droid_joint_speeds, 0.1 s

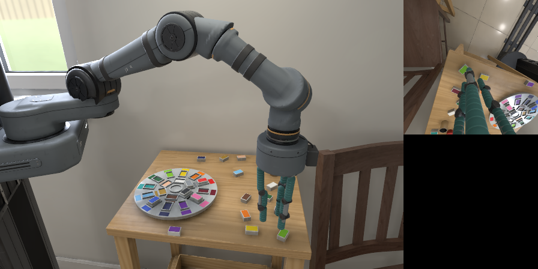R joints -3 41 60 65 -19 67 -5, 585 -290 55, -2 1 -100, -79 -62 1, 35. Torso joints 760. Base. Camera 307 -753 500, 22 89 -41, 97 -26 -4

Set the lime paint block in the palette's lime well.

[0.25, -0.33, 0.23, -0.38, -0.07, 0.21, -0.07, 0.72, 0.000, 0.000, 0.000, 0.00]
